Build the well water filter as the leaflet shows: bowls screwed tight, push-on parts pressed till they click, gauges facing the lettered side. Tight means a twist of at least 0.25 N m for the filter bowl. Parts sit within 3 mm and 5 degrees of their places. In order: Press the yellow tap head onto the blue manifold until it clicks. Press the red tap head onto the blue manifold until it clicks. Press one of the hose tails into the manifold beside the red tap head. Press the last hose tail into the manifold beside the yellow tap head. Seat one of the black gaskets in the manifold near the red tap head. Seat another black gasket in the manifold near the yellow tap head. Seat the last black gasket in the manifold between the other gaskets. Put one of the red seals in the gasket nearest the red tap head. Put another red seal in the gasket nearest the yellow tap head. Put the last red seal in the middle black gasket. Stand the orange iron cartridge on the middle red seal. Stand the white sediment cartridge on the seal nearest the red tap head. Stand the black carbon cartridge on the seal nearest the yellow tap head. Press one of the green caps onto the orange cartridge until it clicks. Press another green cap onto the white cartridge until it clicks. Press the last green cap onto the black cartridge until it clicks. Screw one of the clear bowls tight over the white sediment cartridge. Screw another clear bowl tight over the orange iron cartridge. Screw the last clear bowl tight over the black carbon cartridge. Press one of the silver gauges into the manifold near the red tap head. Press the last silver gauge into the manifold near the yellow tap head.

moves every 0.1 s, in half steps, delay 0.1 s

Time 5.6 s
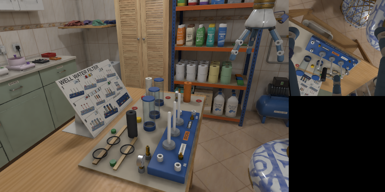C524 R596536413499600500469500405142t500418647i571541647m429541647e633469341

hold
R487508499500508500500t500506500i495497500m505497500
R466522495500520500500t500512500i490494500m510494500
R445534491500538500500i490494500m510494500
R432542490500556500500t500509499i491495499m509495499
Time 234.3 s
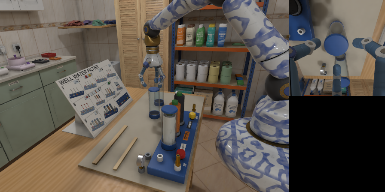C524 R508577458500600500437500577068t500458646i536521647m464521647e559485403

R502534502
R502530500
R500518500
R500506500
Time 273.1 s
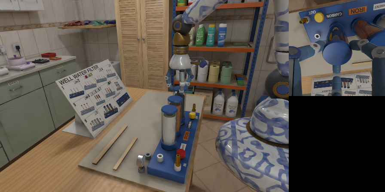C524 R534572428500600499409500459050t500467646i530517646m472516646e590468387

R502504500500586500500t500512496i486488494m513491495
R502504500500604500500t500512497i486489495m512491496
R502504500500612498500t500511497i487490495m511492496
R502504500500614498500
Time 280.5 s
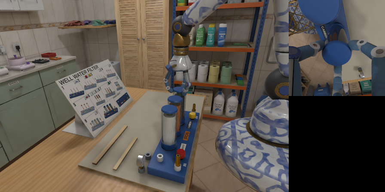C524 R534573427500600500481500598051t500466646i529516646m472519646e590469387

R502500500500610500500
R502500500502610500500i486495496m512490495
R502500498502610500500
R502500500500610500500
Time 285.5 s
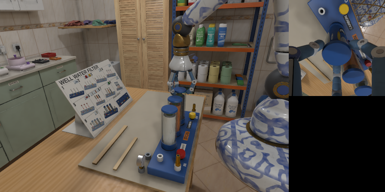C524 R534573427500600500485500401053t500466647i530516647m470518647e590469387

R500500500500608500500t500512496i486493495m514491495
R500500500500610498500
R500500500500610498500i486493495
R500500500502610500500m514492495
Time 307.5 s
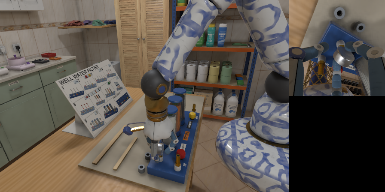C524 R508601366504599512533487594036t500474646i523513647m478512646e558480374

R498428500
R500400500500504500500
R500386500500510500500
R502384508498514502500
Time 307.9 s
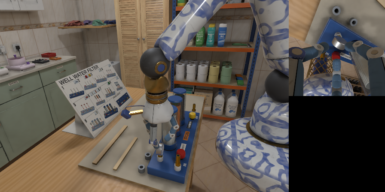C524 R508579366503599511538488592036t500474646i523513647m478512646e571473375

R504392518498516502500
R508414535500516500500
R511438553500514500500
R519462578498516500500
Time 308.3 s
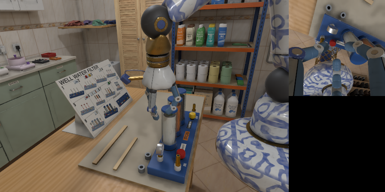C524 R510563373502599510547490588036t500474646i523513647m478512646e583469376

R525480599498518500500
R530492614498520500500
R532500622500520502500
R533502624500520502500
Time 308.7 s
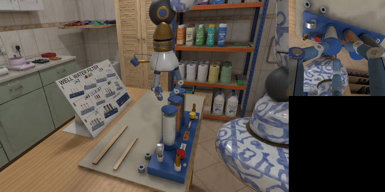C524 R516560397502600508559492580036t500474646i523513647m478512646e589468379

R533504624500522502500
R531504624500522502500
R533502624500522502500
R533502624498522500500
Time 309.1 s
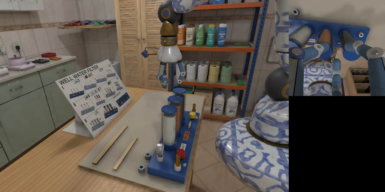C524 R523561424501600506572495569036t500474646i523513647m478512646e588468384

R532502622498520500500
R533504624500520502500
R533504624500522502500
R533504624500522502500e474522559
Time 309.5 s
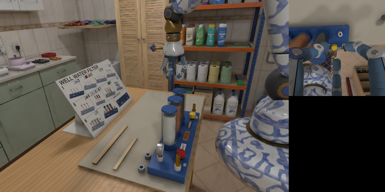C524 R531561451501600504582497557036t500474646i523513647m478512646e582471393

R531504624500520502500
R533504626500520502500
R531504624500522502500
R530506620500522502500
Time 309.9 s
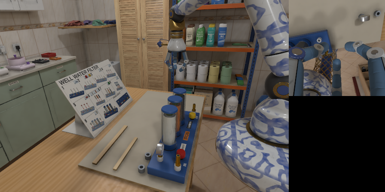C524 R538562478501600502590499543036t500474646i523513647m478512646e576479409

R529512615500520500500
R525526597500518500500
R518544576500516502500
R511568553500514502500
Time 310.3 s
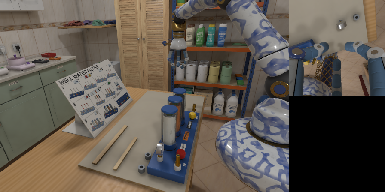C524 R544567500501600500595499530036t500474646i523513647m478512646e572490425

R507588533500516502500
R501606516500516500500
R498612502500512500500
R497598497502508502500
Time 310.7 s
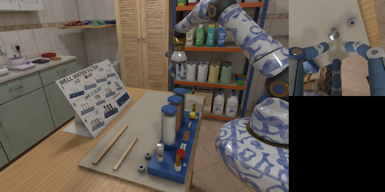C524 R545589505501600499598500519036t500474646i523513647m478512646e569500433

R497570497502504502500
R497538497
R498514498
hold
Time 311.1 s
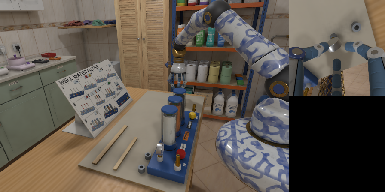C524 R545599504500600500598500517036t500474646i523513647m478512646e567503435

hold
R500518500500502500500
R502536498500504500500
R502542498e501514514
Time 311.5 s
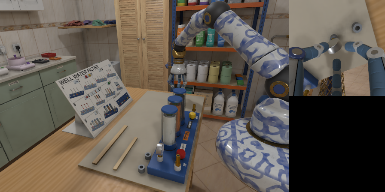C524 R545603504500600500599500516036t500474646i523513647m478512646e567504435

R502538498
R502522500
hold
R500500500
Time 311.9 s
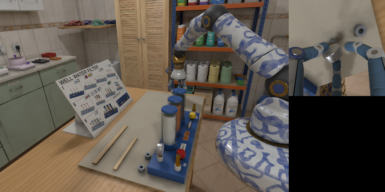C524 R545608504500600500599500516036t500474646i523513647m478512646e567506437

Rt500502500i497499500m502499500
Rt500504500i495498500m504498500
Rt500504500
Rt500504500i496497500m504498500
Rt500504500i496497500m504498500
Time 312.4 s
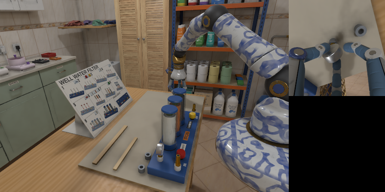C524 R545608504500600500599500516028t500478646i519511647m481511646e567506437

Rt500504500i496497500m504498500
Rt500504500i495498500m504498500
Rt500499500i495497500m504498500
Rt500504498i494497497m505497497
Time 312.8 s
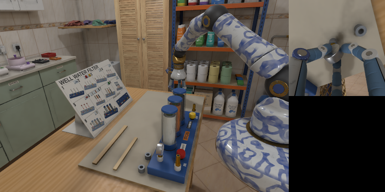C524 R545608504500600500599500516020t500481647i515509647m484509647e567506437

Rt500514493i482490489m517490490
Rt500525487i474485480m527484480
Rt500524487m526484480
Rt500517491i483490489m519486486
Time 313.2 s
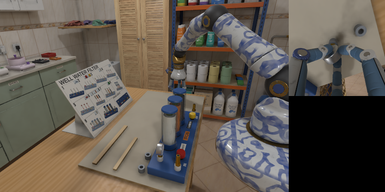C524 R545608504500600500599500516013t500484646i510505644m488509645e567506437

Rm518485486
hold
Ri484491489m518484486
hold
R500494500
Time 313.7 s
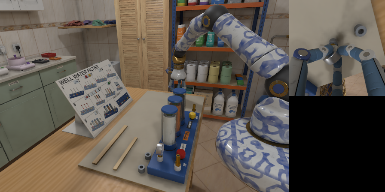C524 R545608504500600500599500516013t500483646i510505644m488509645e567506437

R500468500
R500436498
R498408492t500517491i485491490m517483486
R497392486t500520489i482489488m520481483
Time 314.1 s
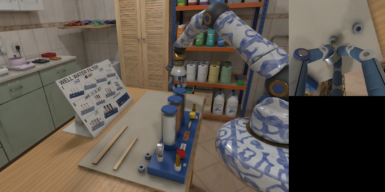C524 R545599504500600500599500516013t500483646i510505644m488509645e569500433

R498400472t500522487i479488485m523480480
R497418458t500525485i477486482m526478477
R494444444i477487483m525478477
R492468432
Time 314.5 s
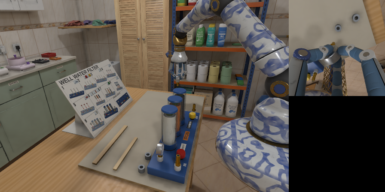C524 R544579496500600501599500516012t500484646i509505644m488508645e571489423

R492496416i478487483
R491518402
R490536394
R490546394i479487484m525477477
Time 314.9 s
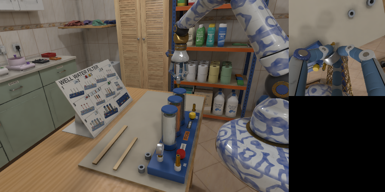C524 R542581474500600501599500516012t500484646i509505644m488508645e573480410

R490548396
R491544402
R493536420t499525484i480488485
R496526442
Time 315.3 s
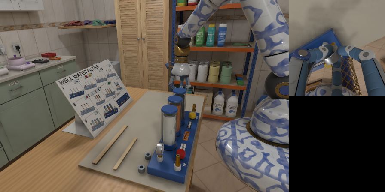C524 R540590455500600501599500516012t500483646i509505644m487508645e574476401

R497514468
Rt499523486i483490488m523478479
Rt499521488i486492491m520479482
Rt499519489i490494494m517480485
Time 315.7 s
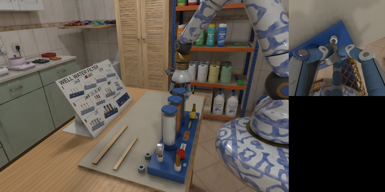C524 R540593449500600500599500516012t500484645i509505644m487508645e574476400

Rt499519489
R500504502496502501500t499520489
R501508504492502502500
R501510506490500500500
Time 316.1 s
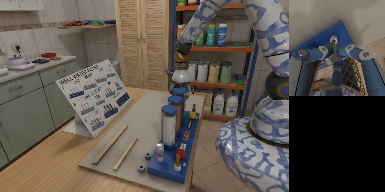C524 R540594449499600498599501515013t500483646i509505644m487507645e573477402

R501510506490500500500
R501510504490502502500t499520488i491494494m517480484
R503510503492502502500
R502512502e501508516
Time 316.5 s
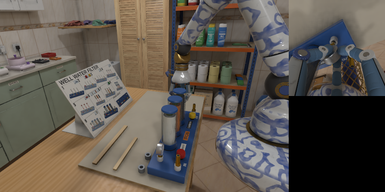C524 R540596450499600491599503514013t500483645i510505644m487507645e572479406

R500514502
Rt499521488i491494495m517479484
R500502500
hold
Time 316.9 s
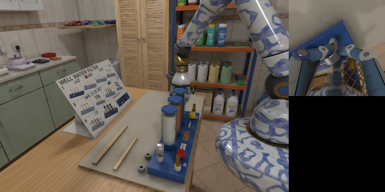C524 R540598451499599490599503514013t500483645i510505644m487507645e572480408

hold
R500508498500496500500t499521488i492494496
R500516498500492500500
R500518500
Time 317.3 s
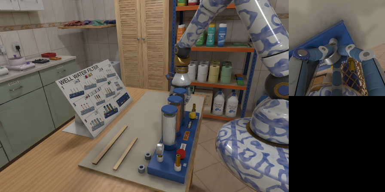C524 R540600450499599490599503517013t500483645i510505645m487508645e571481409

R500518500
R500524500t499523486i489492493m521478481
R500528500t500521489i477487482m526485482
R500526500t500523487i475486479m529484479
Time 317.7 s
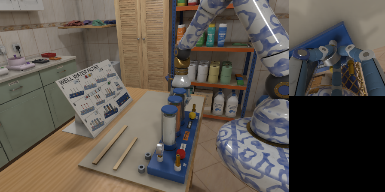C524 R540602451499599490598503518011t500484644i508505643m487508644e570481410

hold
R501514494i480488485
hold
R501510494
R501500494
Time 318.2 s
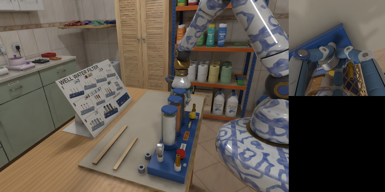C524 R540603451498599490598503517008t500485644i504504640m489511644e570482410

R501492494
R501492494
hold
Ri480488483
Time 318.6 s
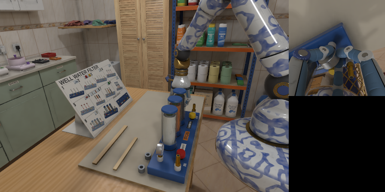C524 R540602451499599490598503517008t500485645i505503641m490511645e570482410

hold
Rt500517491i484490488m520485485
Rt500506497i494497496m507494496
Rt500499500i500500501m499500500
Rt500499500i501501500m499501500
Rt500499500i501501500m498501500
Rt500499500i501501499
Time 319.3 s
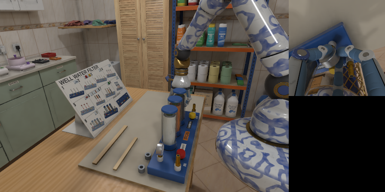C524 R540602451499599490598503517014t500482646i508505643m488512645e570481409

Rt500495500i506503500m494502500
Rt500491500i511507502m492502501
Rt500491500i514508503m492501501
Rt500496501i510505503m494500501
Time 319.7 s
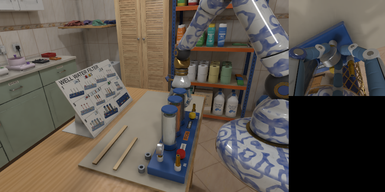C524 R540602450499599490598503518031t500474646i517511644m481514646e570481409

Rt500500501i505502502
hold
hold
hold
R500466500
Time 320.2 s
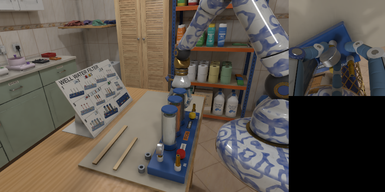C524 R540602451499599490598503518036t500474647i522513646m478513646e570481409

R498428502
R502400508
R504388518
R511394530m499500500
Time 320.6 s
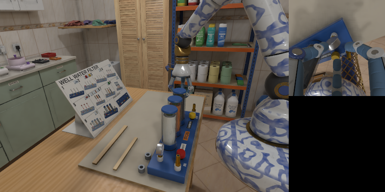C524 R540582452499600490598503517036t500474647i522513646m478513646e578475402

R515406542
R516428546
R515448542
R509472525
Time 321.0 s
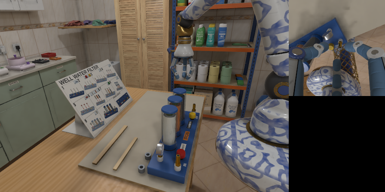C524 R544565461499599490598503518036t500474647i522513646m477513646e581474401

hold
hold
hold
hold
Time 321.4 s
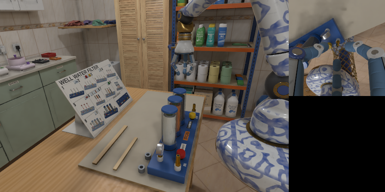C524 R544564462499599490598503517036t500474647i522513646m477513646e581474402

hold
hold
hold
hold
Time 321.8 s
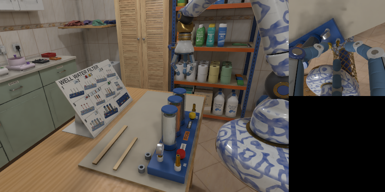C524 R544564462499599490598503517036t500474647i522513646m477513646e581474402

hold
hold
hold
hold
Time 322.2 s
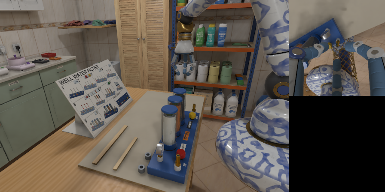C524 R544564462499599490598503517036t500474647i522513646m477513646e581474402

done
